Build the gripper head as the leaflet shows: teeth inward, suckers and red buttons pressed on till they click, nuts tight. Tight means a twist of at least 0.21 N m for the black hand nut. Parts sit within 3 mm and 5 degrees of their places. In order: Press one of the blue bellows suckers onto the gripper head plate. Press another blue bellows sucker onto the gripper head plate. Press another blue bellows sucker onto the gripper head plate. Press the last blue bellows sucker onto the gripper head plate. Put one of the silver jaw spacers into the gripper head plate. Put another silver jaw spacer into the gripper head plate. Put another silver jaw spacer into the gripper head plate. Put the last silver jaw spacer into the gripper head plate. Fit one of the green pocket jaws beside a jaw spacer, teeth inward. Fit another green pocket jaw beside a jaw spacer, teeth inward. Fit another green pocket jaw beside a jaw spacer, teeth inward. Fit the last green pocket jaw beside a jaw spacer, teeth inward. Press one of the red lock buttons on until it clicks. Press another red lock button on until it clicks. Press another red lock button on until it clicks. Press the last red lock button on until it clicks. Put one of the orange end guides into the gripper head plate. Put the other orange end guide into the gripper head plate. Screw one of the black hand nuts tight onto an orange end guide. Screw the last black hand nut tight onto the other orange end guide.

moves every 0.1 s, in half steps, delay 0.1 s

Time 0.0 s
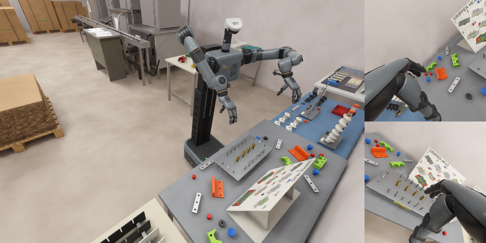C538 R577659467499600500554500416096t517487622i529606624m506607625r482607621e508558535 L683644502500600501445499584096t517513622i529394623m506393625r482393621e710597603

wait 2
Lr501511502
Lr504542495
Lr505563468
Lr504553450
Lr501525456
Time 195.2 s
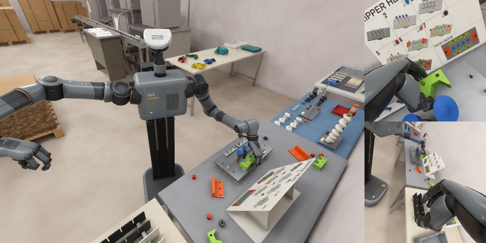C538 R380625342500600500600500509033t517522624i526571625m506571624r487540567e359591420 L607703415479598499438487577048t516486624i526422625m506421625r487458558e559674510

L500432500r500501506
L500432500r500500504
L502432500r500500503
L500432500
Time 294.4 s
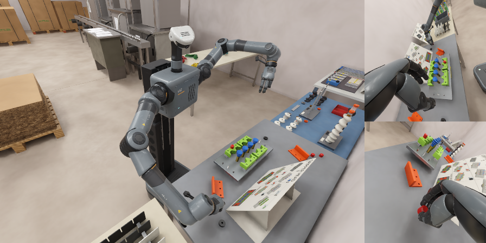C538 R542706346500600498577501564014t517533623i525563624m506563624r487542557e458619366 L634625498500600500532500595047t517485624i526422624m506422625r487460566e578581576

R561450563502500500500
R567456568e528474495
R570464572e536480495
R572468574
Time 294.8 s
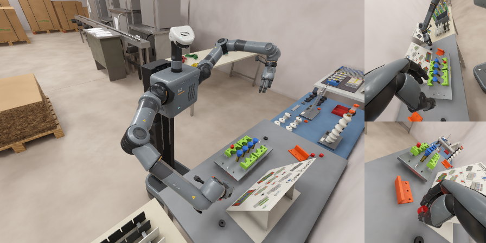C538 R555696360500600499577501564014t517533623i525563624m506563624r487542557e463614365 L634625498500600500532500595047t517485624i526422624m506422625r487460566e578581576

R572470574
R572472574
R574476574
R574478574
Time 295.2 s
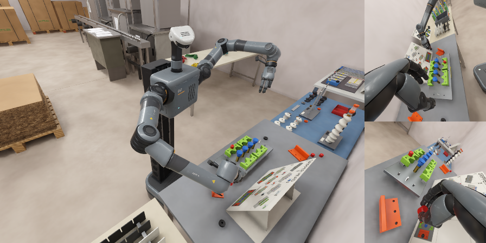C538 R571690376500600499577501564014t517533623i525563624m506563624r487542557e474613365 L634625498500600500532500595047t517485624i526422624m506422625r487460566e578581576

R574480574
R574482574
R574486576
R572488576t502515496i499491498m500492497r500501499
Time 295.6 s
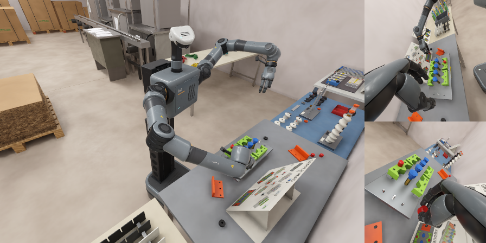C538 R587686392500600499577501564014t517533623i525563624m506563624r487542557e490612368 L634625498500600500532500595047t517485624i526422624m506422625r487460566e578581576

R572490576t502516495
R570494572t503518494i499490497m500491496
R563502561
R549508549
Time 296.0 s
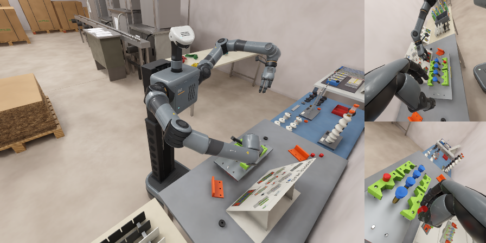C538 R604685409500600499577501564013t517533623i525563625m506562624r486543556e505612374 L634625498500600500532500595047t517485624i526422624m506422625r487460566e578581576

R529520529
R512528512
R502522502502500500500
R498508500
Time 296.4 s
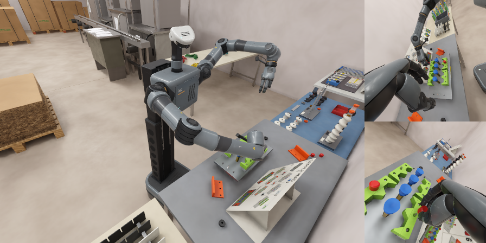C538 R608689413500600500577500564013t517533623i525563625m506562624r486543556e510615377 L634625498500600500532500595047t517485624i526422624m506422625r487460566e578581576

hold
hold
R498508498502500502500
R496518498504500504500
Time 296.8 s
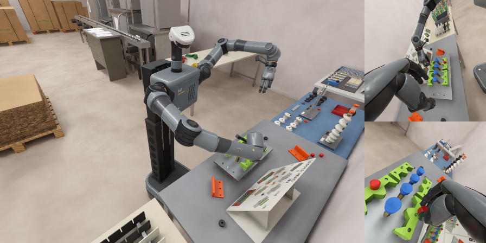C538 R608689413500600500577500564013t517533623i525563625m506562624r486543556e510616377 L634625498500600500532500595047t517485624i526422624m506422625r487460566e578581576

R498518498
R500514498
R500512500
R500512502
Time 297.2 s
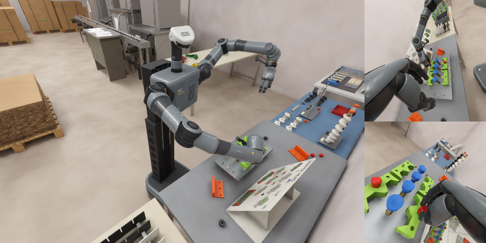C538 R607694413498600502577500564013t517533623i525563625m506562624r486543556e510619378 L634625498500600500532500595047t517485624i526422624m506422625r487460566e578581576

R500508500
hold
hold
R498500500
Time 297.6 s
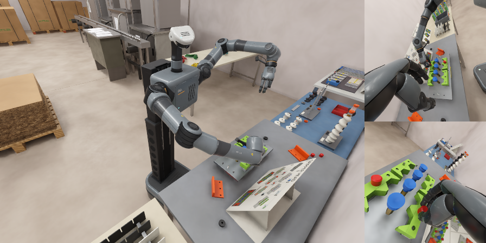C538 R607695413498600502577500564013t517533623i525563625m506562624r486543556e510619378 L634625498500600500532500595047t517485624i526422624m506422625r487460566e578581576

hold
R500506500
R500514500
R500516500
